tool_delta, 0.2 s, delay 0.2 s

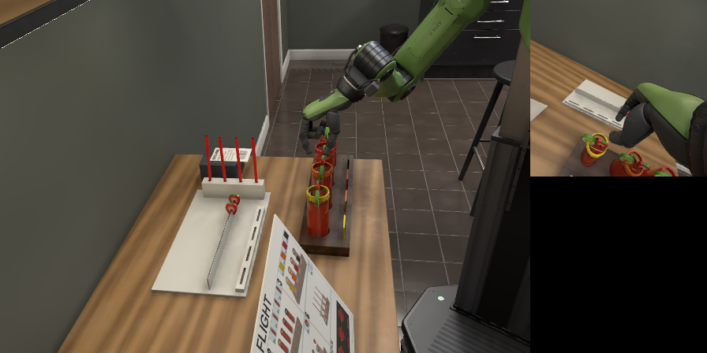R 86 545 938, -7 99 -16, -98 -4 18, 11, tips 15 28 125, 15 66 125, 6 43 74, -10 40 66. Base. Camera 1644, -3 55 84, 100 6 0

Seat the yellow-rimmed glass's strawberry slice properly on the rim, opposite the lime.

R498500509500500500499t500500500i499499501m500500500r500500500 B500500500
